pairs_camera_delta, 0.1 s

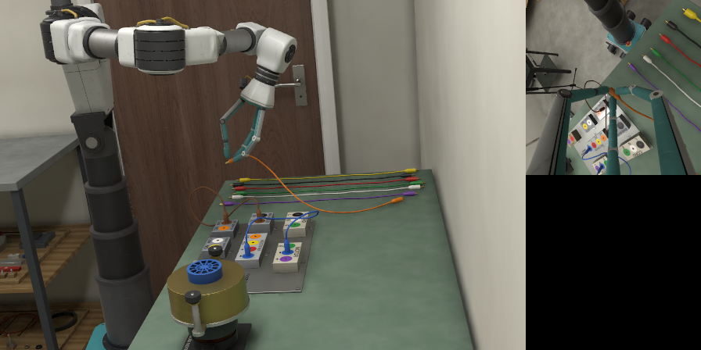R -71 -47 1803, -37 90 24, 93 34 16, 12, tips 0 -16 199, 10 5 198, -10 5 198. Base. Camera 664, -11 -94 -31

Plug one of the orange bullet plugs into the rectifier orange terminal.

position x=+3 y=+41 z=+31 rotation rx=+0.8 ry=-0.5 rz=+12.6 grip=-12 index index_x=-10 index_y=-2 index_z=-3 middle middle_x=+10 middle_y=-2 middle_z=-3 | base forward=+0 left=+0 turn_left=+0.0
